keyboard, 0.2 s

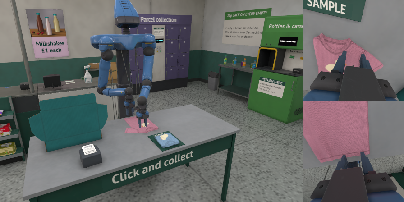R -213 773 1782, 1 100 -1, -89 0 -46, 43. L -78 773 1525, 1 100 -1, -89 0 -46, 44. Base. Camera 830, 0 34 94, 100 1 0

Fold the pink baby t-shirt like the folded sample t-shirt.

R> a1 f10 i1 L> a5 f11 s2
